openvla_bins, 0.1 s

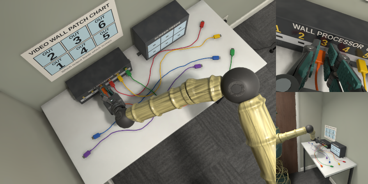R -165 -3 1197, -48 -50 72, 80 -58 13, 19. Base. Camera 1185, -8 -32 -94

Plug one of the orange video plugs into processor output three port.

127 126 129 128 127 128 0 128 128 128
